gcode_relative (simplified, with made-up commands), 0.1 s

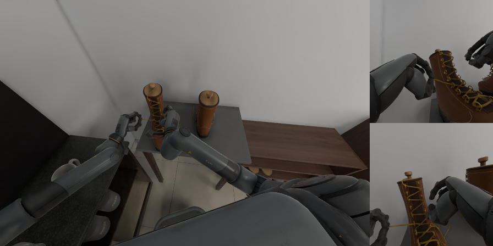R 572 -31 183, 80 34 -50, 57 -70 43, 2, tips 17 33 107, 25 60 108, 6 44 75, -13 40 66. L 608 86 150, 54 -74 -41, -57 4 -82, 0, tips 17 -40 108, 24 -50 109, 6 -45 65, -13 -42 58. Base. Camera 125 -21 630, 62 -17 -76, -27 -96 0

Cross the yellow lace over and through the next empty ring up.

T1 G91 G1 X1.0 Y3.6 Z7.7 A1.9 B-1.8 C1.1 S2.6
T2 G91 G1 X0.8 Y1.9 Z7.1 A2.1 B-3.5 C-0.7 S0.0
